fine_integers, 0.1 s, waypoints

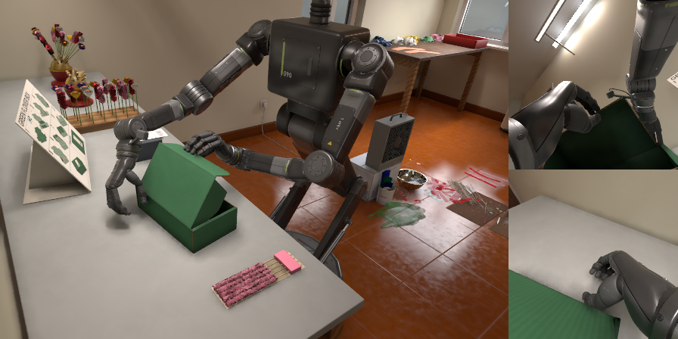R 635 -78 820, -18 49 -85, 98 10 -15, 40, tips 15 20 124, 21 74 126, 4 74 125, -13 75 121, -28 77 109. L 455 -67 943, 100 -1 -10, -10 1 -100, 2, tips 16 -39 124, 22 -56 125, 6 -56 126, -13 -56 124, -27 -54 109. Base. Camera 984 744 1439, -61 -62 -50, -73 68 6
63548,-7822,81974,-18036,-19093,-3301,3951,1529,1975,12434,2095,7419,12563,418,7434,12538,-1257,7512,12126,-2782,7660,10884,45459,-6653,94274,-12679,12925,-11680,248,1555,-3869,12360,2173,-5586,12518,565,-5648,12554,-1333,-5594,12407,-2712,-5384,10900,0,0,0

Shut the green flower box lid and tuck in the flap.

63446,-7799,81898,-18101,-19041,-3334,4569,1512,1312,12438,2097,7428,12564,419,7438,12535,-1254,7515,12122,-2779,7675,10883,45137,-6446,92417,-13884,13981,-10815,0,1555,-4069,12360,2169,-5548,12475,555,-5466,12494,-1316,-5426,12339,-2723,-5500,10914,12,21,2
